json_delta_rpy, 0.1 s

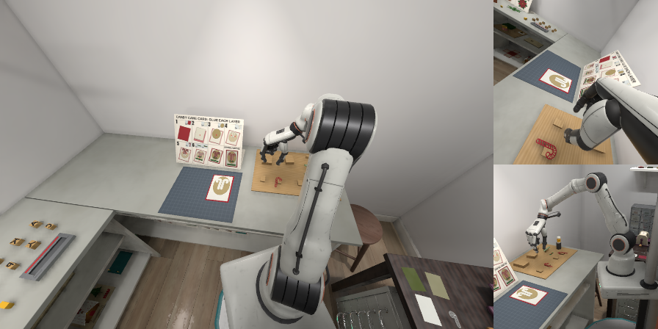R 558 -163 961, -9 8 -99, 52 85 2, 28, tips 22 32 177, 22 100 178, 9 62 105, -14 57 94, -30 55 85. Base. Camera 18 132 1566, 66 -20 -72, -29 -96 0

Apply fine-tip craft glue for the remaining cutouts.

{"arm": {"position": {"x": -6.8, "y": -27.4, "z": 2.2}, "rotation": {"roll": -0.1, "pitch": -0.1, "yaw": -0.7}}}
